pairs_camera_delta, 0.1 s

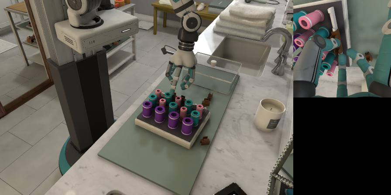R 133 -52 952, -10 89 45, 99 13 -2, 23, tips 0 -20 146, 106 -35 135, 10 14 146, -12 17 147, -106 -34 134. Base. Camera 672, 0 -78 -62

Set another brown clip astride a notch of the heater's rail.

position x=+30 y=-5 z=+5 rotation rx=+4.5 ry=-7.5 rz=-2.6 grip=+1 thumb thumb_x=+0 thumb_y=-1 thumb_z=+0 index index_x=+6 index_y=-2 index_z=-5 middle middle_x=+0 middle_y=+1 middle_z=+0 ring ring_x=+0 ring_y=+0 ring_z=+0 little little_x=-5 little_y=-2 little_z=-4
